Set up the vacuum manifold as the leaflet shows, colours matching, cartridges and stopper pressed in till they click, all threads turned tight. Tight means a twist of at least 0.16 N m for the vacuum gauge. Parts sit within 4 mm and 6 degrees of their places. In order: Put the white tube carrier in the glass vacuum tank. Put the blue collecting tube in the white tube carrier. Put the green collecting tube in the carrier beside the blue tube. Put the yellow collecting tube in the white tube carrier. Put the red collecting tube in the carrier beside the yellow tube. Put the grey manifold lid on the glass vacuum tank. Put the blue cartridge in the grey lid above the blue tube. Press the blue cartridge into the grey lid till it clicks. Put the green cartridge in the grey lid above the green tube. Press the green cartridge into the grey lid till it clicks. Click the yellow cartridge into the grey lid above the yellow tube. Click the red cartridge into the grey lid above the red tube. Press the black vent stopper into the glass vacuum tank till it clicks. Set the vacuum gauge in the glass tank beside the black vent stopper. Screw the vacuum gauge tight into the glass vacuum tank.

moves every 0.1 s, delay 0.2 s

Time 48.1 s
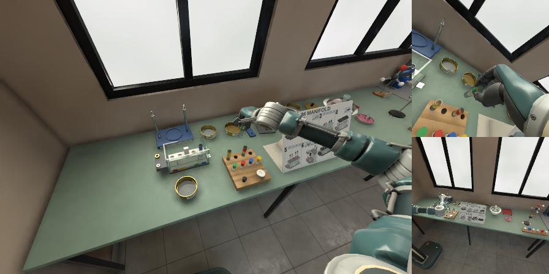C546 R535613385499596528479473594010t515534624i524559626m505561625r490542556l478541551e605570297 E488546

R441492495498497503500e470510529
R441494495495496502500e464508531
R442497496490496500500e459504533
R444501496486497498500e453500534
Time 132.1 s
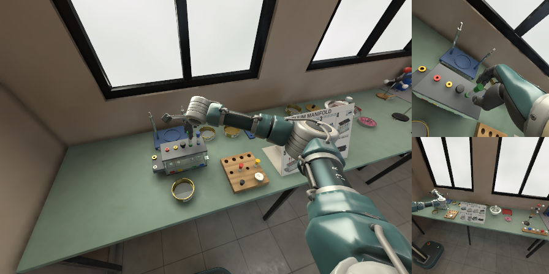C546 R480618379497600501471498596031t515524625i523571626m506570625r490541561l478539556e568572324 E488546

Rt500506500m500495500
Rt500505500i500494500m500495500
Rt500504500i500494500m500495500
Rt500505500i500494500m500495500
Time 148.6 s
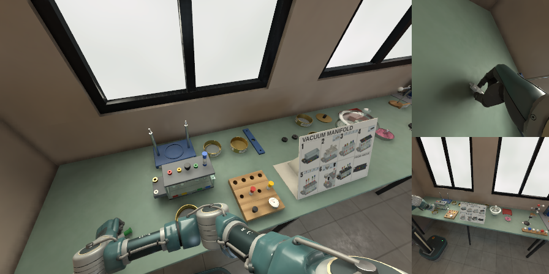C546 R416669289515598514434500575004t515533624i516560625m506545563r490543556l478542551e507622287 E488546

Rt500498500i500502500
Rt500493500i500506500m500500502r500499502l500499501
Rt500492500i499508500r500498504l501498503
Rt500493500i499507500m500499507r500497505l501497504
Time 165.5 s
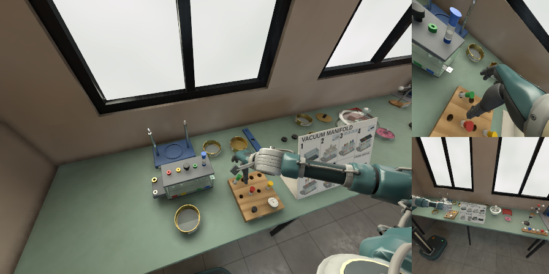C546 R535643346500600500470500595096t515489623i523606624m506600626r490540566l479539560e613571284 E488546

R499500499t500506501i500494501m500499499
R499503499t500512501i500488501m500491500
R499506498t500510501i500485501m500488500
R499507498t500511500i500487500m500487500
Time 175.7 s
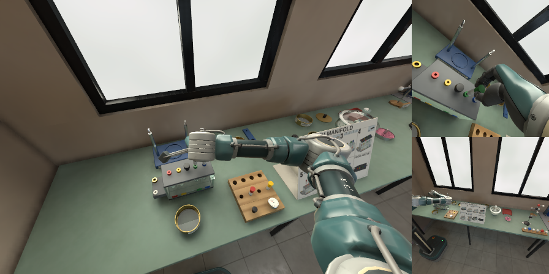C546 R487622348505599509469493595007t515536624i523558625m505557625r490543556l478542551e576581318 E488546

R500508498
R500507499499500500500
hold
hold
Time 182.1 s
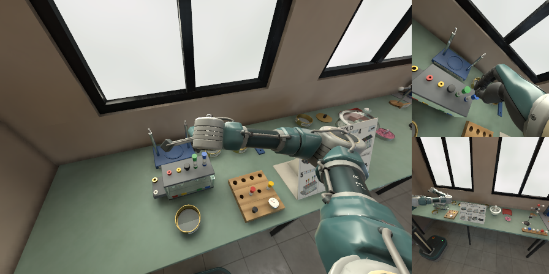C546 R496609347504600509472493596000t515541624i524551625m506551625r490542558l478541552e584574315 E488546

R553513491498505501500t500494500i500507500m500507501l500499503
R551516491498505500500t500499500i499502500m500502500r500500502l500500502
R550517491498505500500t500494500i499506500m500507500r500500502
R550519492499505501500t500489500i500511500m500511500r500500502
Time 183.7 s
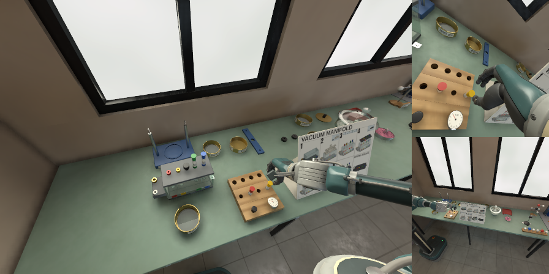C546 R569645337500600500495500600029t515525624i524569625m506569625r490540566l478539560e621553264 E488546

R499500499
hold
hold
hold
hold
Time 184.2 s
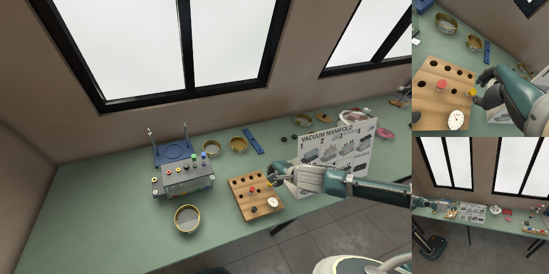C546 R569647337500600500496500600029t515525624i524569625m506569625r490540566l478539560e621553264 E488546

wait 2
R498509499t500502500m500499500
R498518498t501507499i500498500m500497499r500500499l501500499
R498523498t500502500m500498500r501500500l501500500
R500519499t500504500i500495500m500495500r500500501
R499512498t500503500i500495500r500500501
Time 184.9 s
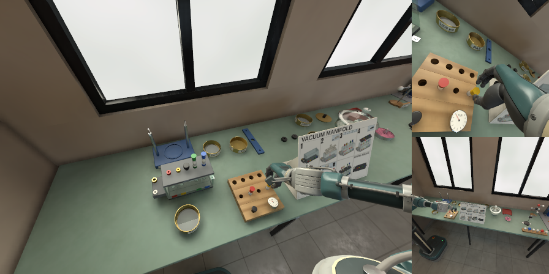C546 R569653337500600500495500600023t515529624i524568625m506567625r490540566l479539559e621556267 E488546

R500505499t500503500i500495500m500495500
Rt500503500i500495500m500495500
Rt500503500i500495500m500495500
Rt500503500i500495500m500495500
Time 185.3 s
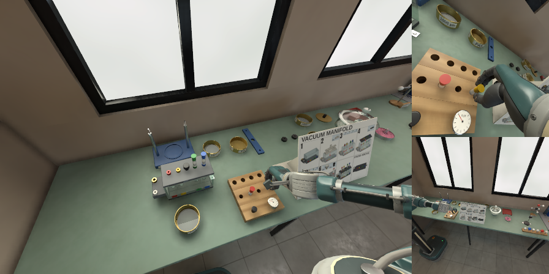C546 R569657337500600500496500600015t515532624i524562625m506561625r490540566l479539560e620558268 E488546

Rt500501500i500495500m500495500
Rt500503499i500498499m500498499
Rt501512496i499495498m500496497r500500498l500500498
Rt502521493i498493497m499493496r500500497
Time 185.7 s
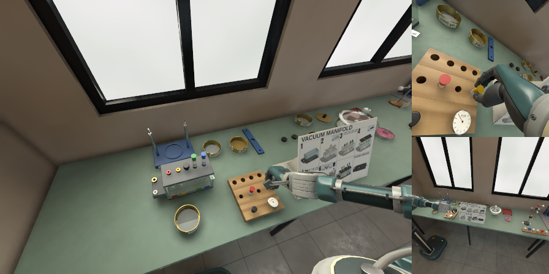C546 R569656337500600500496500600011t515531625i524558626m506557626r490540566l479539560e620558268 E488546

Rt502523491i498490496m499491495l501500497
R499497499t502521492m499490496r500500497
R499485499i498488496r500500497l501500497
R497470499r500500497
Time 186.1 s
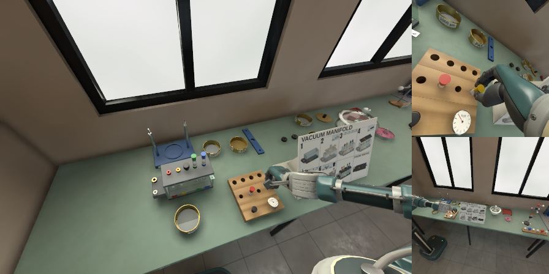C546 R569656337500600500495500600007t516536623i524558625m506557625r490540563l479539557e620558268 E488546

R491457499r500500497l500500498
R481452500500499500500r500500497l500500498
R469454502500497500500
R458460503500496500500r500501497l500501498
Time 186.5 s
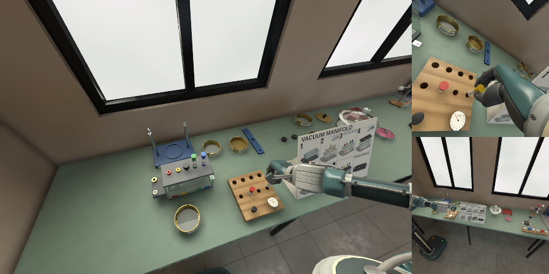C546 R565641337500600500495500600007t516535624i524558626m505557625r490540560l479539554e621552264 E488546

R451465503499496500500
R449468503499496500500
R448471503500496500500i497488495r499501499l500501499e488521536
R447472503500496500500
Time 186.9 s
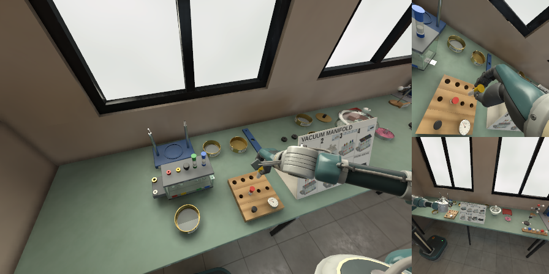C546 R547626338500600500490500599007t516535624i524558626m505557625r491541557l479540552e620558271 E488546

R446473503500496500500
R445474502500496500500r500502499l500501499
R445475503500496500500
R445476503500496500500e462511549
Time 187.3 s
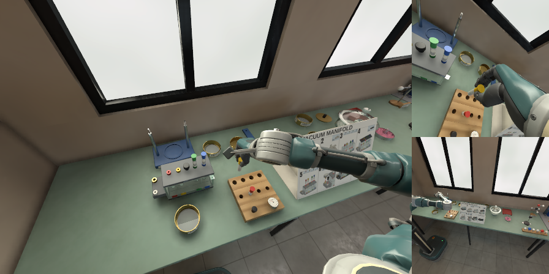C546 R526615339500600500484500599007t516535624i524558625m505556625r490542556l478541551e610567291 E488546

R445478503500496500500e457506547
R444479503500496500500e454504544
R443482503500496501500e448502540
R442485503500495500500
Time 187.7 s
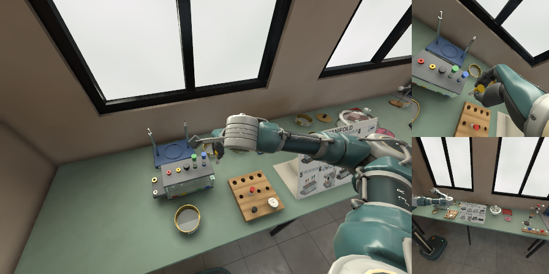C546 R504606341500600500479500598007t516535624i524558625m505556625r490543556l478542551e592571311 E488546

R442492503500495500500
R443500502500496500500
R451517502500497501500t501520492
R462531501501497501500
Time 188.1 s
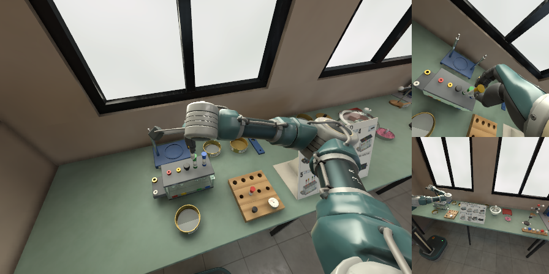C546 R481602343500600499473501596007t516535624i524558625m505556625r490543556l478542551e569572324 E488546

R478535500e486516500
R491529499500499500500
R499517499500500500500
hold
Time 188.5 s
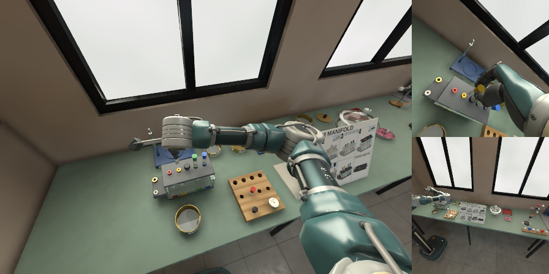C546 R470614343500600500470500595007t515535624i524558625m505557625r490543556l478542551e561578325 E488546

hold
hold
hold
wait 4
R499505497505500501500
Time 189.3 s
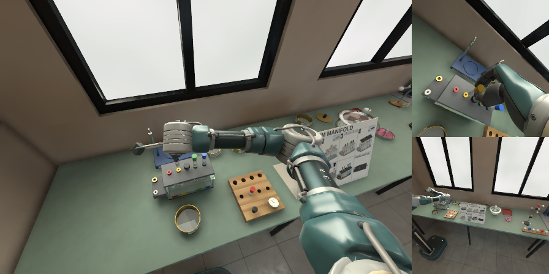C546 R470616343500600500470500595007t515535624i524558625m505557625r490543556l478542551e561579325 E488546

R500509496508500501500
R500508495507500501500t501519493
hold
hold
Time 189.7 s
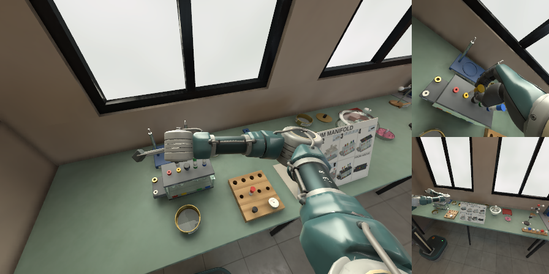C546 R471618343498600507470493595007t515535624i524558625m505557625r490543556l478542551e562581324 E488546

R499500499
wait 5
R499504499499500500500
R499508499
R499509498499500500500
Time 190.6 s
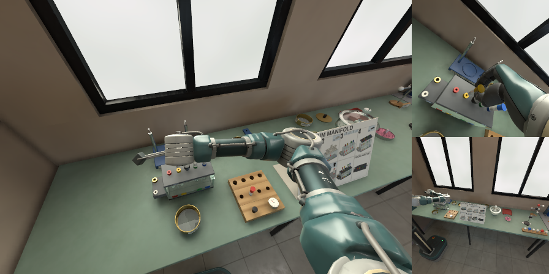C546 R471618343498600508470492595007t515535624i524558625m505556625r490543556l478542551e562581323 E488546

R499508498
R499508499
R499508499
hold
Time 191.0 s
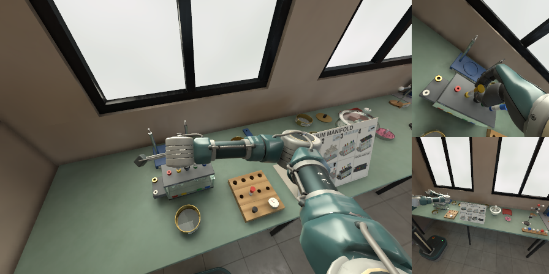C546 R470622342498600506470493595007t515535624i524558625m505556625r490543556l478542551e562583323 E488546

hold
hold
R500508499
R501510498
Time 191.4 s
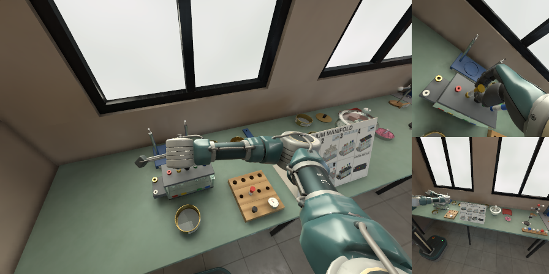C546 R470623343497600507470493595007t515535624i524558625m505556625r490543556l478542551e562583323 E488546

R501512498
R501513497
Rt503520492i498489496m500491495
hold
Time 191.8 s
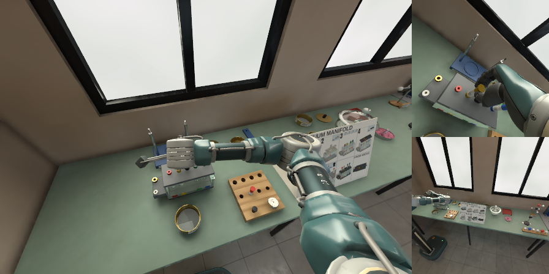C546 R470623344497600507470492595006t515535623i524558625m505556625r490543556l478542551e562584323 E488546

hold
R500504499
R499501499t501515495i498492497m500493497
R499500499500500500500t500505499i499497499m500498499
Rt500499500i500501500m500501500
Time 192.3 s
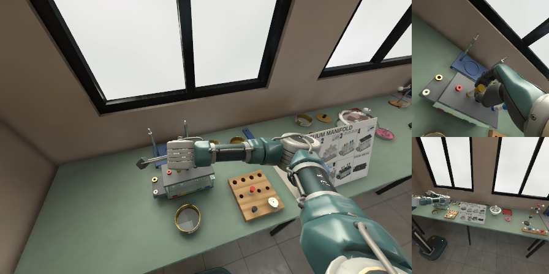C546 R470624343497600507470493595006t515535623i524558625m505556624r490543556l478542551e562584323 E488546

R499500498i500501500m500501500
Rt500499500i500502500m500502500
R499500498t500498500i500502500m500502500
Rt500494500i500507500m500508500r500499501l500499501
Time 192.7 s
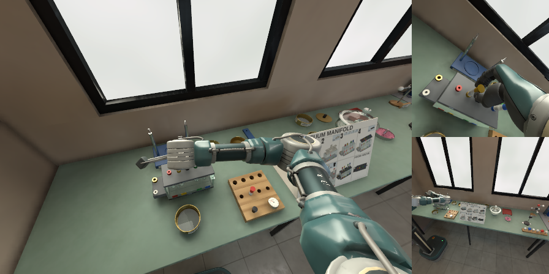C546 R470624343497600507470493595011t515533624i524560625m505558625r490543556l478542551e563584322 E488546

Rt500490500i500511500m500513500r500499502
Rt500493501i500508500m501511501r500498506l501498505
Rm501505501r500499504l500499503
R499497499r500497504l501498506
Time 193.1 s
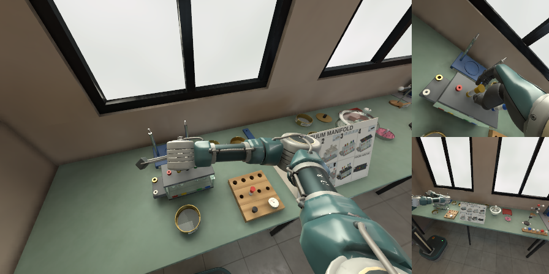C546 R470624342497600507470493595029t515525624i524569625m505570625r490541558l478541552e563584322 E488546

R499486499r500498503
R501474499r500499503l501499504e501485505
R510468497r500500502e509482503
R521470495e521482499
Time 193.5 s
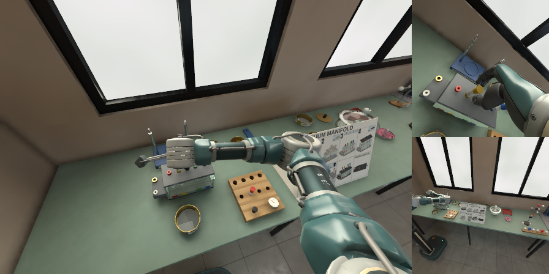C546 R471619342497600507470493595031t515524625i524570625m506570626r490539563l479539558e563582323 E488546

R537483492499500499500r500501501
R548497491498500499500i500499500m500499500r500501501
R554508490r500501501
R554513490r500500501
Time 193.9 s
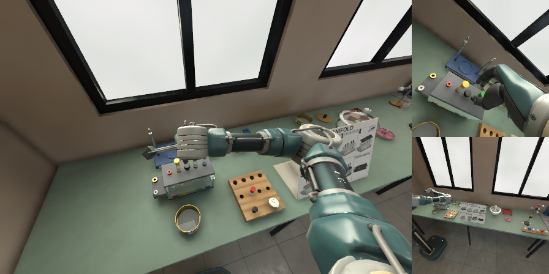C546 R484612340498600506470494595030t515524625i524570625m506570626r490540565l479539559e576577320 E488546

R553516490499500499500r500500501e557492460
R552518490498500499500e553488456
R551519490e550484452
R551520490
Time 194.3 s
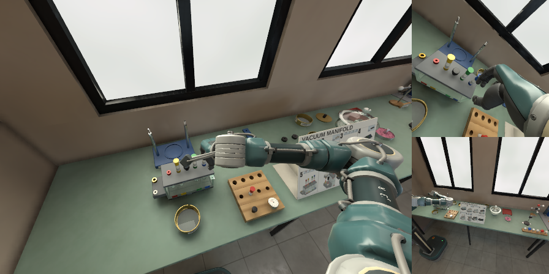C546 R506618337498600504470496595030t515524625i524569625m506569625r490540566l479539559e598574304 E488546

R551522490499500499500
R550524490498500499500
R548526491
R547528492
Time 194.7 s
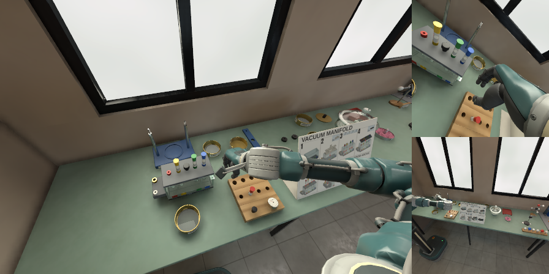C546 R527627333499600502470498595030t515524625i524569625m506569625r490540566l479539559e614567284 E488546

R543533492499500499500
R536535493
R523533495
R511526497
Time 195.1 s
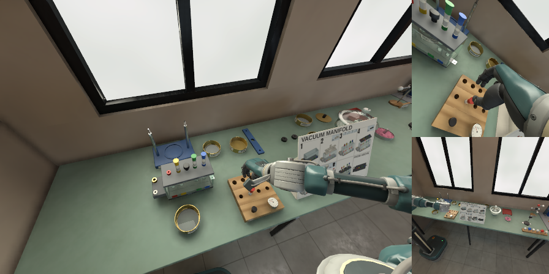C546 R545641331500600500470500595030t515524625i524569625m506569625r490540566l479539559e620559271 E488546

R502514498
hold
R499500499500500500500
hold
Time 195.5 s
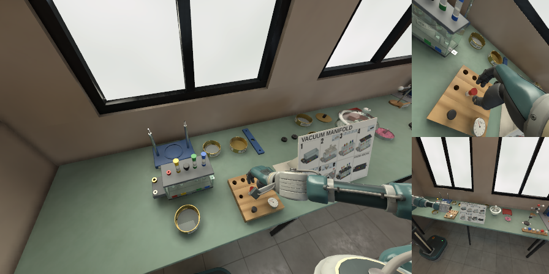C546 R548648330500600500470500595030t515524625i524569625m506569625r490540566l479539559e620560271 E488546

hold
R499499499
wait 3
R499508499t500503500i500499500m500499500
R499517500t501509498i500496499m500496499r500501499l500500499
R499521499t500505500i500495500m500495500r499500500l500500501
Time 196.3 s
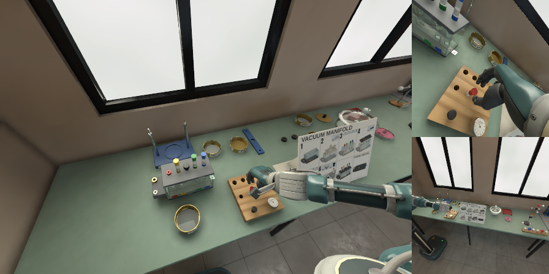C546 R548649330500600500470500595029t515525625i524569625m506569625r490540566l479539559e620561271 E488546

R499518499t500506499i500497500m500497499l500501500
R500511499t500499500i500500501m500499500r500500501l500500501
Rt500503500i500496500m500495500
R499500499i500495500m500496501
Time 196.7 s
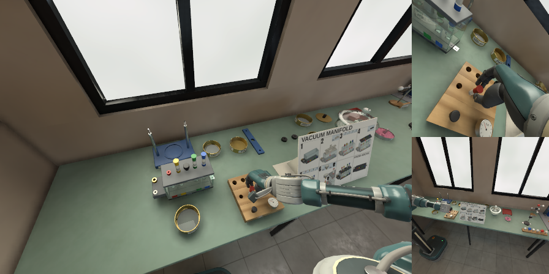C546 R548656330500600500469500595018t515531624i524565625m506565625r490540566l479539559e618564273 E488546

R499500499i500494500m500496501
Rt500503500i500495500m500495500
Rt500503500i500495500m500494499
Rt500499500i500494500m500499499
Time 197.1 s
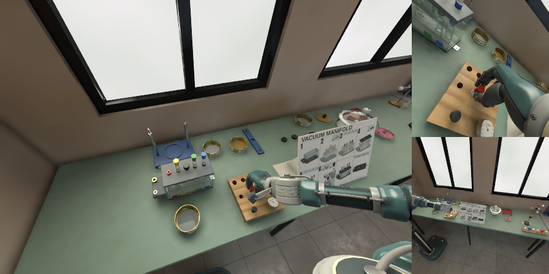C546 R548656330500600500470500595012t515533624i524559626m506560626r490540566l479539560e618565274 E488546

Ri500494500
Rt500509497i499497498m500495498r500500499l500500499
Rt502519494i498495497m500491497r500500497l501500497
R499497499t502515496i498497498m500494498
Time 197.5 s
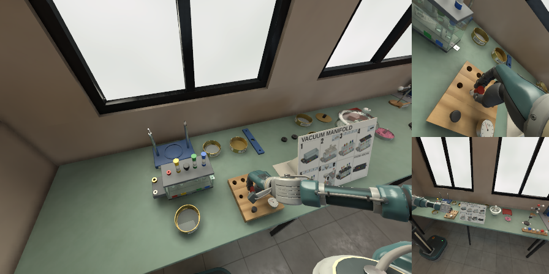C546 R548656330500600500470500595010t515531624i524555626m506559625r490540566l478539560e618565274 E488546

R499486499i499495498m499493497r500500497l501501497
R498472499t501514495i499493497m499492496r500500497l501501497
R492459500t501515495m499491496r500500497
R484452501i498493497r500500497l500500498
